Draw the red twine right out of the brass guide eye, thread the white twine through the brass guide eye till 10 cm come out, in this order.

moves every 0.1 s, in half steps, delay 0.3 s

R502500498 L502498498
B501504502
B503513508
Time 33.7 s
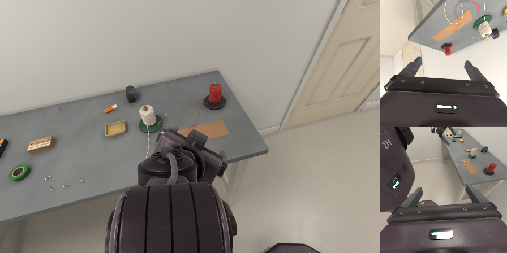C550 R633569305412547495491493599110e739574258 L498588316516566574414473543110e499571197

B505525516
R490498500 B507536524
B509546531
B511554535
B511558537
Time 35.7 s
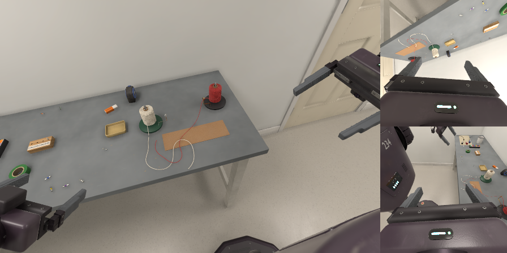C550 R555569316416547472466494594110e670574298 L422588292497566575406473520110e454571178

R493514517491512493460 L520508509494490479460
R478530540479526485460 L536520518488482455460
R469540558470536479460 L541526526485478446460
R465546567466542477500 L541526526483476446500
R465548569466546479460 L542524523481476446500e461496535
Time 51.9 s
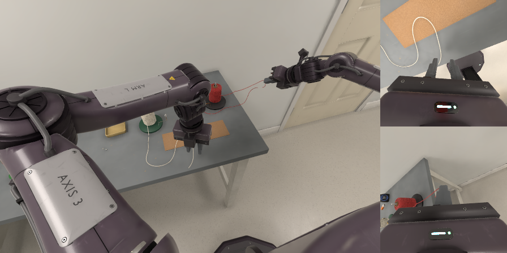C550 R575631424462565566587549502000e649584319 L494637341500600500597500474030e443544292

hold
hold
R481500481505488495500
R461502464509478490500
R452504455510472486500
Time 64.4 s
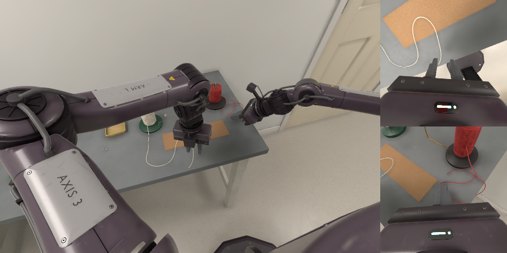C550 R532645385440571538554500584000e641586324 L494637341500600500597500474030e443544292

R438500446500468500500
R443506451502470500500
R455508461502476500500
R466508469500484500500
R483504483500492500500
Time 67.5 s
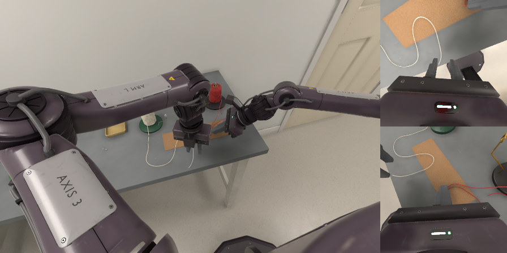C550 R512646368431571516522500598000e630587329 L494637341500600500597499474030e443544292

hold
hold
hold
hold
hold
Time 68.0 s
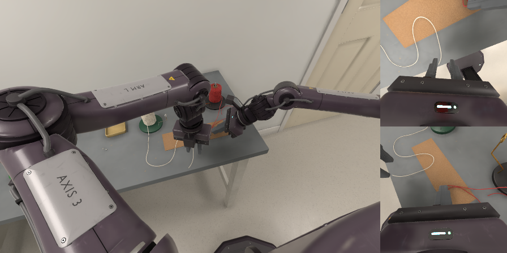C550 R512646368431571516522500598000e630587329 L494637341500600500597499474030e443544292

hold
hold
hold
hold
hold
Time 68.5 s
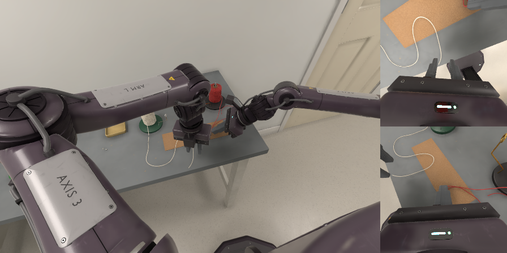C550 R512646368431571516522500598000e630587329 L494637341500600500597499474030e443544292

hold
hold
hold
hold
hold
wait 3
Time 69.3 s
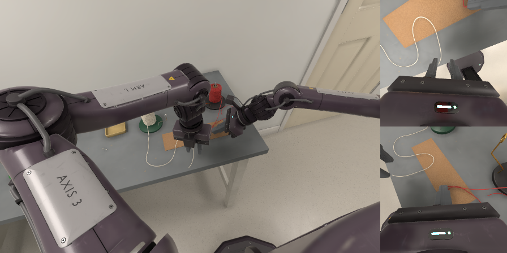C550 R512646368431571516522500598000e630587329 L494637341500600500597499474030e443544292

hold
hold
hold
hold
hold
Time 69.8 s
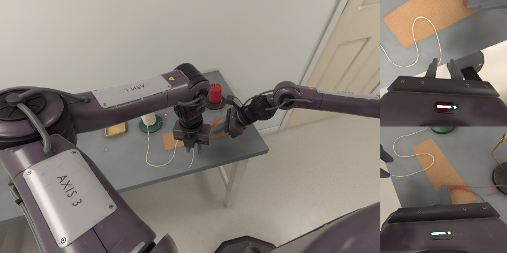C550 R512646368431571516522500598000e630587329 L494637341500600500597499474030e443544292

hold
R502500500500500500540 L495518497500494502484
R502500500500500500540 L489538496500490502500
R500498498500500500540 L489542496500490500500
R500498498500500500540 L492534499502490500500
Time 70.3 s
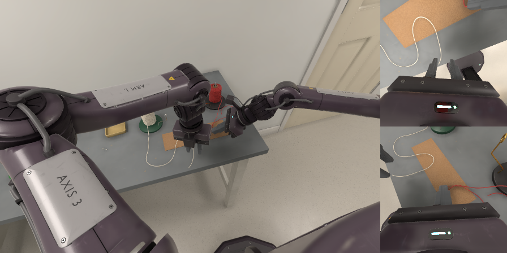C550 R512646368431571516522500598000e630587329 L493638341500600500597500475030e443544292

R500498498500500500527 L496528499
R506496497 L499524496
R519480493 L502520498
R535462492 L502518498
R546446496498502502500 L502510498
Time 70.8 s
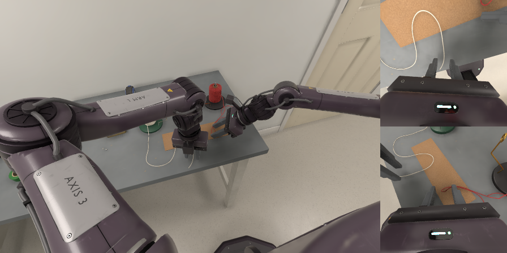C550 R512646368431571515522500598046e630587329 L491648340500600500598500482026e443550293

R547440502494504503500
R532456507487512504500
R512476508479520508500
R500486512475524508500
R498488514473524509500 L500500498
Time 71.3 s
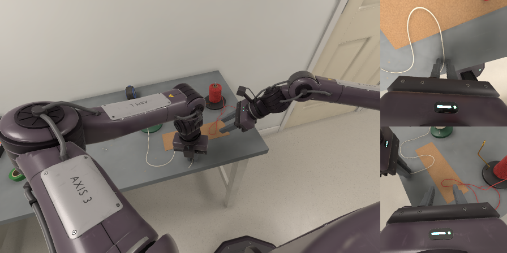C550 R523634368430570516525503597046e639582326 L491651340500600500598500482014e443551294

R498488514473524511500
R499490516475524508500
R495488519475524508500
R493488519475524510500
R493488519475524510500
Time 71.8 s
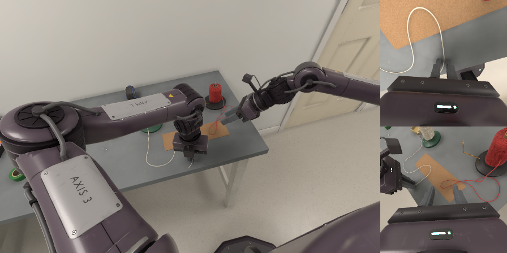C550 R523631372428568514544529585046e638583326 L491651340500600500598500482014e443551294

R495490521475524508500
R493488521475524508500
R493488519475524508500
R495488519475524510500
R495490519475524510500
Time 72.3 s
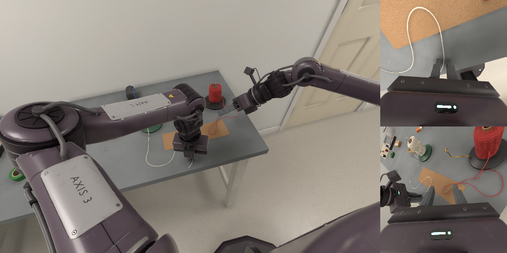C550 R521628379426566515558551563046e635585327 L491651340500600500598500482014e443551294

R495488521475524508500
R493488521475524508500
R493488521475524510500
R495490521475524510500
R495490519475524508500
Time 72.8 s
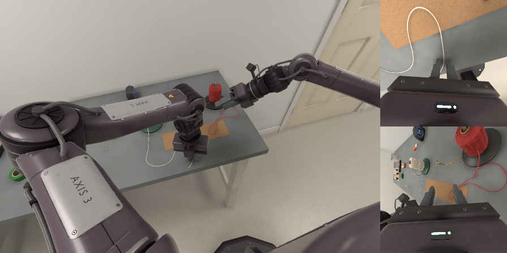C550 R519625385424563516564569534046e631587328 L491651340500600500598500482014e443551294

R495490519475524508500
R493488521475524510500
R493488521475524510500
R495488521475524508500
R495490521475524508500
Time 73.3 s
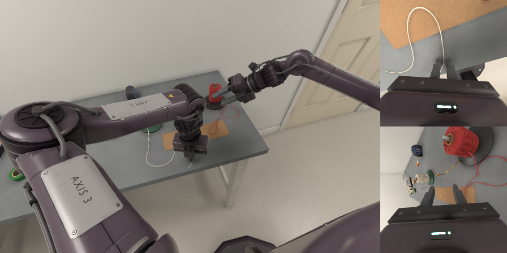C550 R518623391423561519562579501046e627589329 L491651340500600500598500482014e443551294

R495488521475524510500
R497490519477522508500
R498492511487514504500
hold
hold
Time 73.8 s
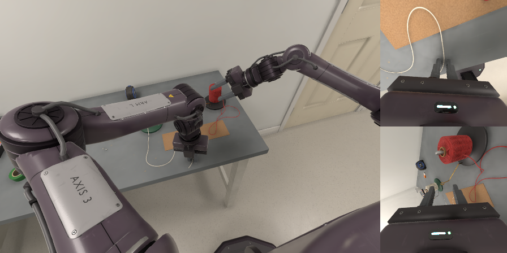C550 R516621397422559522551580469046e622590330 L491651340500600500598500482014e443551293

hold
L500500498
L500502498
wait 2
L502500498500500500497
L502500498500500500496
hold
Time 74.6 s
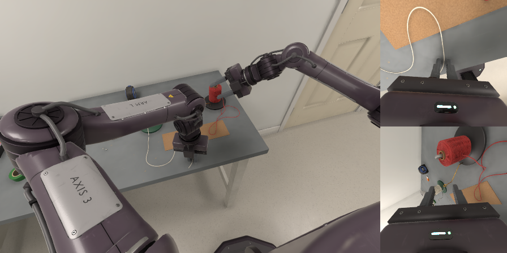C550 R516620398422559523549579464046e622590330 L491651340500600500598500482014e443551293

hold
L500500498500500500497
hold
L500500500500500500497
hold
hold
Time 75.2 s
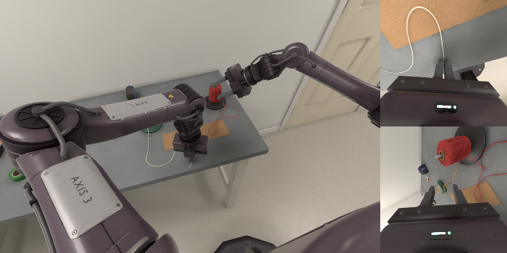C550 R516620398422559523549579464046e622590330 L491651340500600500598500482004e443551293

hold
L500498498
L500480498e502486500
L502458498e501474496
L502450498
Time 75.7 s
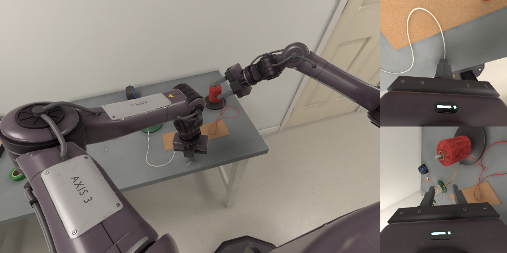C550 R516620398422559523549579464046e622590330 L491651340500600500598500482000e443551294

L501458496
L500476498
L500492498
hold
hold
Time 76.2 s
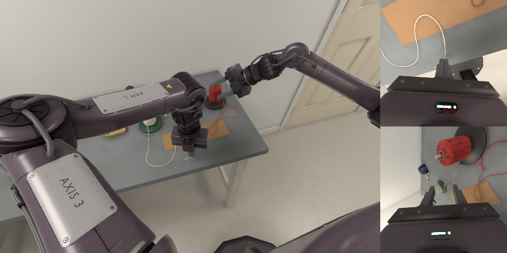C550 R516620398422559523549579464046e622590330 L491642340500600500598500482000e442546292

hold
hold
hold
hold
hold
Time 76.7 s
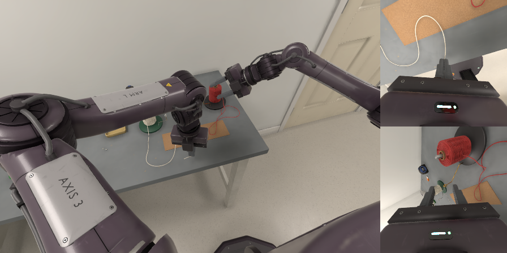C550 R516620398422559523549579464046e622590330 L491642340500600500598500482000e442546292

hold
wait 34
L502518502
L503538506
L501544508
L501536506
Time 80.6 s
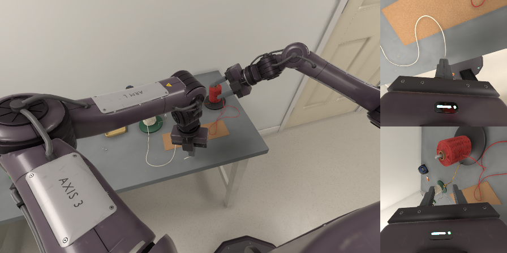C550 R516620398422559523549579464046e622590330 L491642341500600500598500482000e443547292

L502520502
hold
hold
L500498500
hold
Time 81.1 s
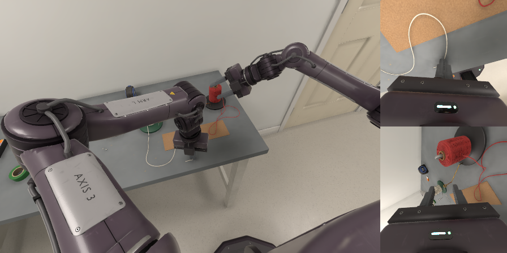C550 R516620399422559523549579464046e622590330 L492651342500600500598500482000e444551295

hold
L502498498500500500516
hold
hold
hold
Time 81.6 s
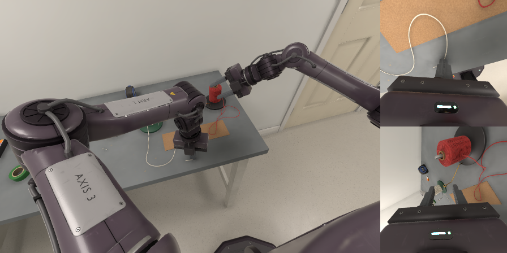C550 R516620399422559523549579464046e622590330 L492651342500600500598500482000e444551295

hold
L500500498
hold
hold
hold
hold
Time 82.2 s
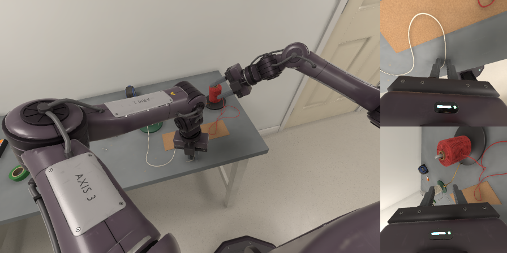C550 R516620399422559523549579464046e622590330 L492651342500600500598500482016e444551295

L499498496502514500500
L497498494502528500500
L497498494500532500500e505490503
L497498494500534500500
L499498496500534500500
L499498494500534500500
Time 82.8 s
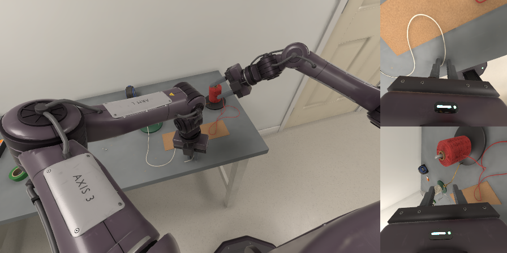C550 R516620398422559523549579464046e622590330 L491651342500600501595500469016e444550294

L497498494500534500500
L497498494500532500500
L497500496500526500500
L499504496500518500500
hold
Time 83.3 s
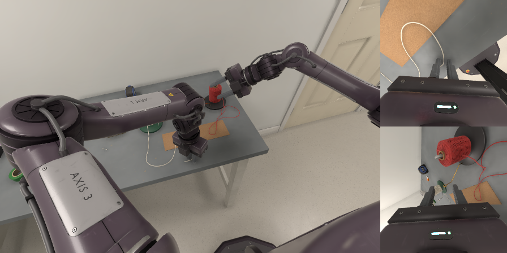C550 R516620399422559523549579464046e622589330 L490651341500600500580500440016e443548294

hold
L500500498500500500497
L500500498500500500496
hold
hold
L502500498500500500497
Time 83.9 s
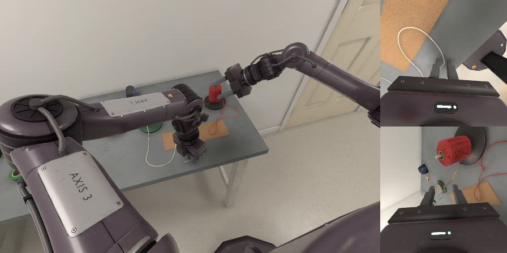C550 R516620398422559523549579464046e622589330 L490651341500600500573500431016e443548294

hold
L502500498500500500497
hold
hold
hold
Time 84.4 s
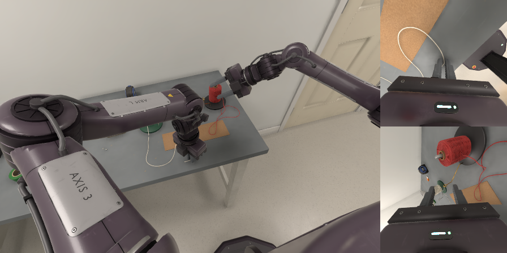C550 R516620398422559523549579464046e622589330 L490651341500600500573500432002e444548294

L500478498e504484499
L500458498
L502450498
L502458498
L500476500
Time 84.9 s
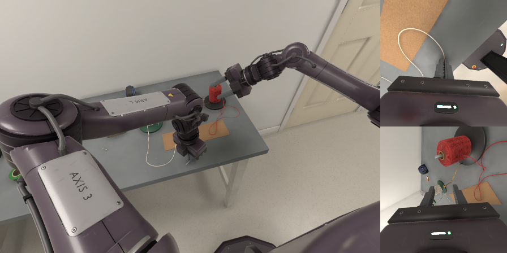C550 R515620399422559523549579464046e622590330 L490648341500600500573500432002e443545293

hold
hold
hold
L503486506504526499500
L504474513506552497500
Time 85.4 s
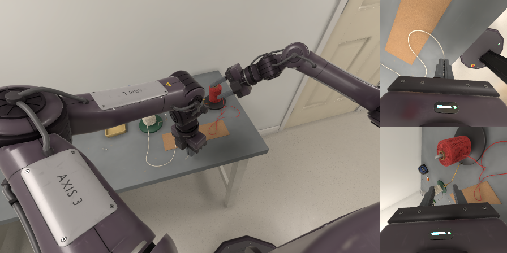C550 R516620399422559523549579464046e622590330 L490642341500600500573500432002e443543291

L505470517508560497500
L505472519508560499500e508476499
L506476521508560499500e510476500
L504476524508560499500e510482500
L504480526508560499500e511486502
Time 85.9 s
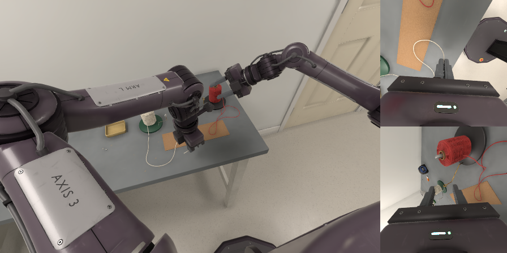C550 R516620398422559523549579464046e622589330 L491637344503600504544502410002e443538290

L505484528510560500500
L505488530510560500500
L503490532511560502500
L503494532511560502500
L503496532511560502500
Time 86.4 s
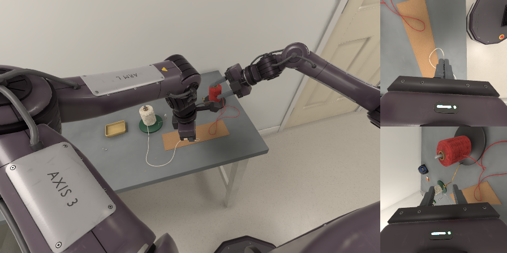C550 R516620399422559523549579464046e622590330 L492632352507599509488510401002e445534290

L501496532513560504500e510506512
L503496532513560504500e510506512
L503498532513560504500e513504514
L503496532513560506500e509514515
L503496530515558508500e511512514
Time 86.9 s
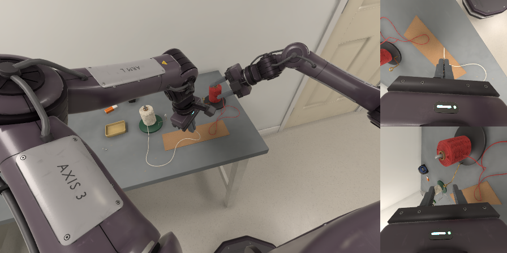C550 R516620399422559523549579464046e622590330 L492631361511598514436518425002e448533292

L503498532515558506500e515504514
L502496534515558506500e513510514
L501496532515558508500e513510514
L503496530516560509500e517506515
L505496532516560509500e513514516
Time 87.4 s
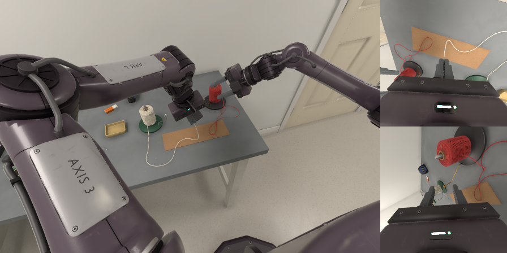C550 R516620398422559523549579464046e622590330 L493630371515597519406520474002e450535295

L507498531516558509500
L507498531518556511500e517512517
L512498533518558511500e517514517
L516500534516554509500
L522500535511534506500
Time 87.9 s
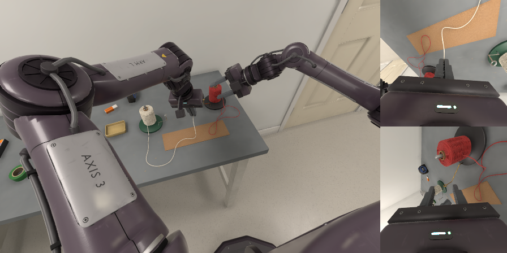C550 R516620399422559523549579464046e622590330 L494630380518595523405511531002e453537298

L523502531507514503500
L515500518502504502500
hold
hold
L499498496
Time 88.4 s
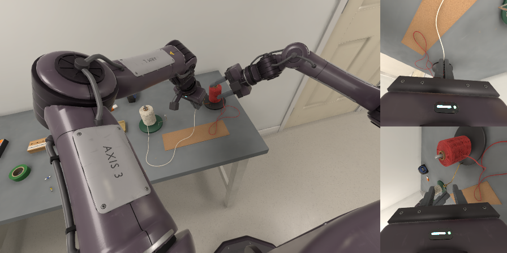C550 R516620399422559523549579464046e622589330 L499630390521594527420500560002e460539303

hold
hold
R500498498500500500497 L500498500
L501496504
L501496506
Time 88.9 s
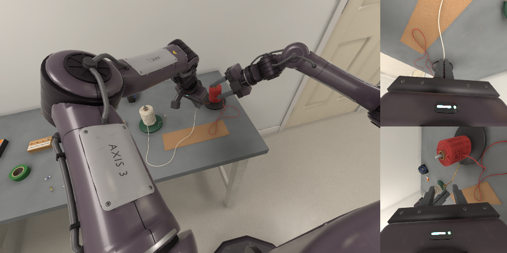C550 R516620399422559523549579464046e622589330 L499630390521594527420500560002e460539303

R501498496500500500497 L503498506
L505498505
R500500498500500500497 L507498503
R486508502 L507496505
R474516504500500500497 L509494507
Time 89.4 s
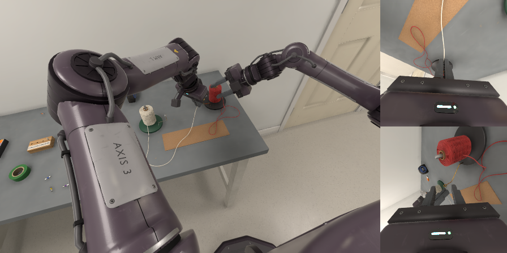C550 R516620398422559523549579464039e622589330 L500630392521594527420500560002e462539304

R468522505 L512492508
R468522505500500500497 L512492508
R470518505 L507494505
R474516504500500500497
R484510501
